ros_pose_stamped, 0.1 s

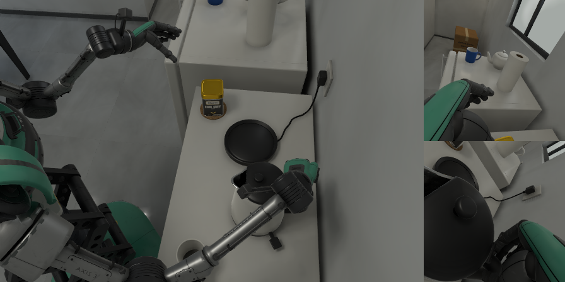R 564 -428 180, 23 -24 -94, 70 72 -1, 17, tips 15 28 125, 21 59 126, 4 62 125, -12 57 122, -28 61 110. L 552 93 306, 64 -51 -58, -62 -78 -1, 96, tips 15 13 123, 21 -106 124, 4 -106 125, -13 -107 122, -27 -101 104. Camera 207 -586 927, 30 46 -84, 80 -60 -4
right_pose: {position: {x: 0.5644, y: -0.4279, z: 0.1795}, orientation: {x: 0.370, y: 0.914, z: -0.069, w: 0.151}}
right_gripper: {position: 0.0175}
right_thumb: {thumb_x: 0.0149, thumb_y: 0.0278, thumb_z: 0.1245}
right_index: {index_x: 0.0210, index_y: 0.0590, index_z: 0.1255}
right_middle: {middle_x: 0.0041, middle_y: 0.0615, middle_z: 0.1253}
right_ring: {ring_x: -0.0124, ring_y: 0.0568, ring_z: 0.1219}
right_little: {little_x: -0.0276, little_y: 0.0610, little_z: 0.1096}
left_pose: {position: {x: 0.5521, y: 0.0926, z: 0.3058}, orientation: {x: 0.837, y: -0.296, z: 0.436, w: 0.149}}
left_gripper: {position: 0.0960}
left_thumb: {thumb_x: 0.0149, thumb_y: 0.0126, thumb_z: 0.1228}
left_index: {index_x: 0.0206, index_y: -0.1057, index_z: 0.1242}
left_middle: {middle_x: 0.0038, middle_y: -0.1064, middle_z: 0.1253}
left_ring: {ring_x: -0.0125, ring_y: -0.1072, ring_z: 0.1217}
left_little: {little_x: -0.0271, little_y: -0.1012, little_z: 0.1039}

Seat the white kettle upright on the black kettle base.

right_pose: {position: {x: 0.5589, y: -0.4324, z: 0.1801}, orientation: {x: 0.433, y: 0.885, z: -0.080, w: 0.150}}
right_gripper: {position: 0.0012}
right_thumb: {thumb_x: 0.0219, thumb_y: 0.0748, thumb_z: 0.0985}
right_index: {index_x: 0.0200, index_y: 0.0340, index_z: 0.1125}
right_middle: {middle_x: 0.0051, middle_y: 0.0485, middle_z: 0.1183}
right_ring: {ring_x: -0.0123, ring_y: 0.0555, ring_z: 0.1218}
right_little: {little_x: -0.0274, little_y: 0.0570, little_z: 0.1095}
left_pose: {position: {x: 0.5517, y: 0.0925, z: 0.3061}, orientation: {x: 0.837, y: -0.296, z: 0.436, w: 0.149}}
left_thumb: {thumb_x: 0.0147, thumb_y: 0.0127, thumb_z: 0.1231}
left_index: {index_x: 0.0205, index_y: -0.1057, index_z: 0.1244}
left_middle: {middle_x: 0.0038, middle_y: -0.1066, middle_z: 0.1253}
left_ring: {ring_x: -0.0125, ring_y: -0.1072, ring_z: 0.1218}
left_little: {little_x: -0.0276, little_y: -0.1049, little_z: 0.1016}
